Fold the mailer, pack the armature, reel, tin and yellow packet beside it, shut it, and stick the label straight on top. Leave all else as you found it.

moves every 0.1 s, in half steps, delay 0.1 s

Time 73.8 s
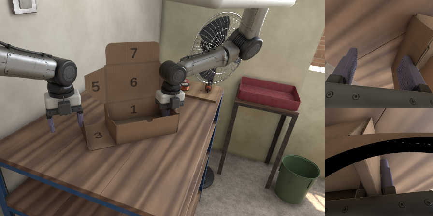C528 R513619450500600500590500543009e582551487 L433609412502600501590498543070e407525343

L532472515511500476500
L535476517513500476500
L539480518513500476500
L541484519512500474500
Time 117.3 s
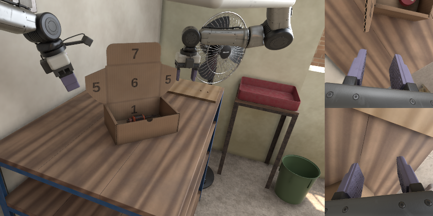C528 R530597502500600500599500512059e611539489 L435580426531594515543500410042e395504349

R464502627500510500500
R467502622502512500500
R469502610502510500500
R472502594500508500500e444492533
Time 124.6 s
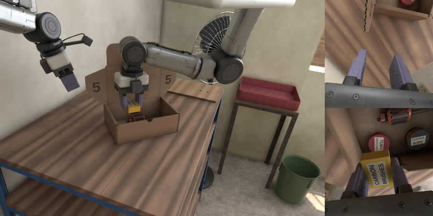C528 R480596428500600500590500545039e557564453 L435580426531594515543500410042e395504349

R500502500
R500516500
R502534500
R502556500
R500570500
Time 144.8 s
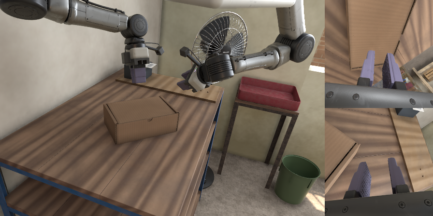C528 R524585466448555565536444575033e619545468 L485583446515594469541466416013e417516411

R482498627523466478500e498442598
R482498625523466478500e496438589
R484500625523466478500
R484500625521466478500
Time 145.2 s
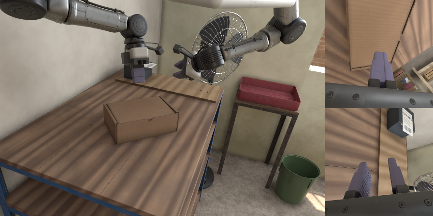C528 R520585493441554560506428570033e619533489 L485583446515594469541466416000e417516411

R484500625521466478500
R482498627523466478500
R482498625523466478500
R485500622521466478500
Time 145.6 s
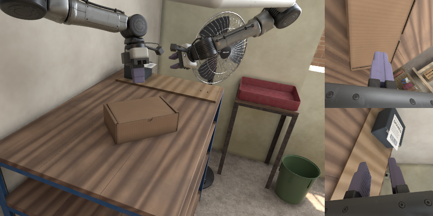C528 R516585520435554554477419554033e617521503 L485583447515594469541466416000e417516411

R488500610521470480500
R489500592518474483500
R491502565511482488500
R493500544507488493500
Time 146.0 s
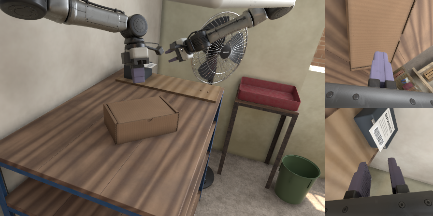C528 R514585543432557547456418536033e613514510 L485583447515594469541466416000e417516411

R498500520
hold
hold
hold
R494508501503496507500e497514493
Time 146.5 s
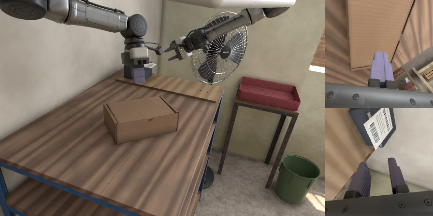C528 R513585547432557546453418532033e611512512 L485583446515594469541466416000e417516411

R487516503507494514500e498536479
R485516501509494516500
R491514502507494514500
R493512503506496511500
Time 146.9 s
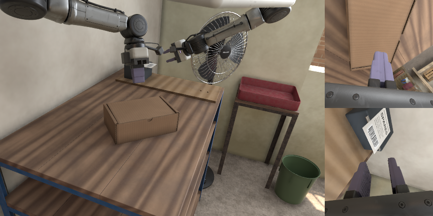C528 R511587547426549546459413527033e610519508 L485583446515594469541466416000e417516411

R487508502506494511500
R489510502506494511500
R482508500505494513500
R473502501507492514500
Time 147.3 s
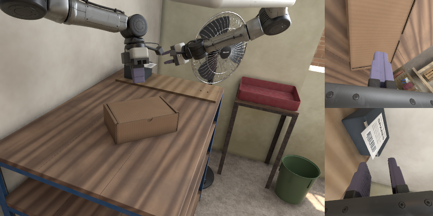C528 R509589548420541544465409521033e611529500 L485583447515594469541466416000e417516411

R491510504506496511500
R510524510506500509500e443604370
R511530508509496514500e415594378
R495528505512492521500
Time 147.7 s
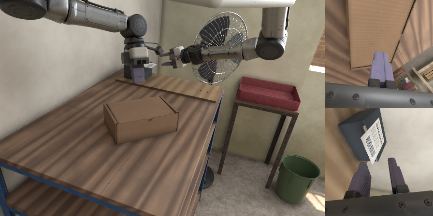C528 R507592549415532542472405516033e603550477 L485583447516594469541466416000e417515411

R484520507513492525500
R482520510513492525500
R471524512513490525500
R460522514513490525500
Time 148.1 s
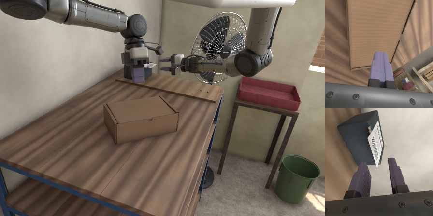C528 R505598550409514539488401507033e583560465 L485583447515594469541466416000e417516411

R454512515509494516500
R458504514
R471502512500500500500
R482502509500500500467
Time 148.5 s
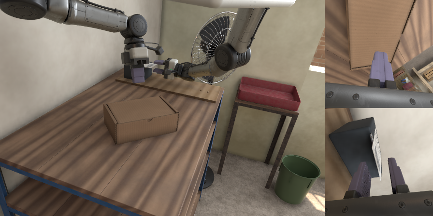C528 R496601552406500535500400500033e567559472 L485583447515594469541466416000e417516411

R491500504
hold
hold
hold
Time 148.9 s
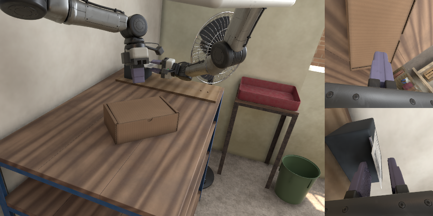C528 R493601554406500535500400500028e565558474 L485583447515594469541466416000e417516411

hold
hold
hold
hold
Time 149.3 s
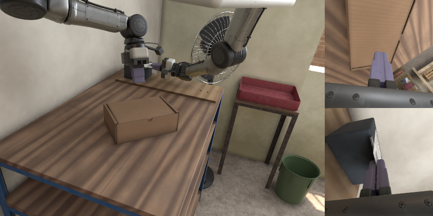C528 R493602554406500535500400500000e565558474 L485583447515594469541466416000e417516411

hold
hold
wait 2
Re516498510
Re529494518
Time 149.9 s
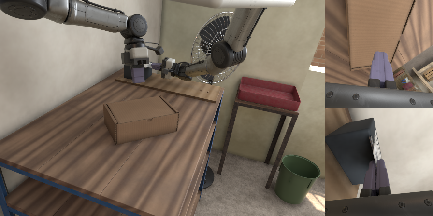C528 R493601554406500535500400500000e565558474 L485583446515594469541466416000e417516411

Re530492523
Re528490522
Re526488524
Re523486525
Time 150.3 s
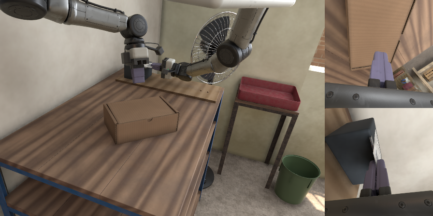C528 R494602553406500535500400500000e571556478 L485583446515594469541466416000e417516411

R500500500e519486524
Re518486524
Re517486526
Re515484526
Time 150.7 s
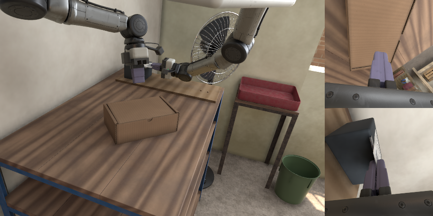C528 R494602553406500535500400500000e575554484 L485583446515594469541466416000e417516411

Re511484527
Re509482526
Re509482526
Re507482526
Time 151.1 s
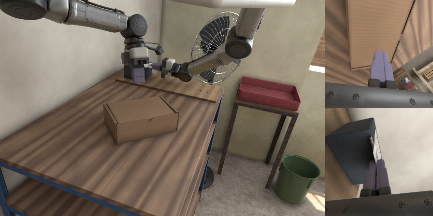C528 R494602554406500535500400500000e578550489 L485583447515594469541466416000e417516411

Re505482527
Re501480527
Re499480526
Re497480526
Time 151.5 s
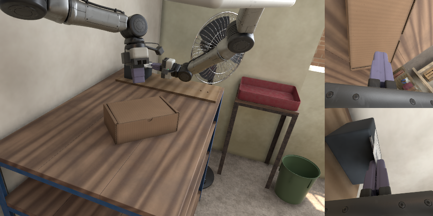C528 R494601554406500535500400500000e579546495 L485583447515594469541466416000e417516411

Re495480525
R500498500
R500496498e503488513
R505490497e514490511
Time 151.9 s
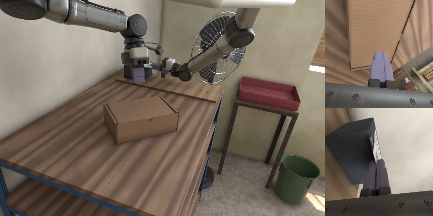C528 R494601554406500535500400500000e578542499 L485583447515594469541466416000e417516411

R509482496
R520476492
R529466490
R537462481
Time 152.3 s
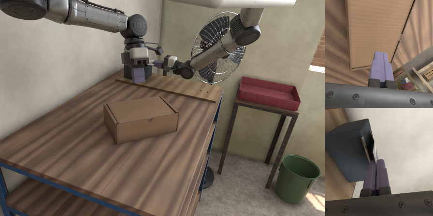C528 R496597552406500535500400500000e584540501 L485583446516594469541466416000e417516411

R543464462500502500500
R541472439500508500500
R535482417500512500500
R526490401500514502500e567518434
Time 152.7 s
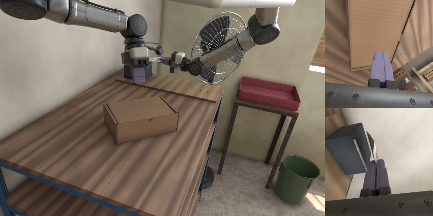C528 R505590543408500539500400500000e601537498 L485583447516594469541466416000e417516411

R519494388500518502500e556530418
R515498378500520500500
R516500375500520500500
R515500377502520500500
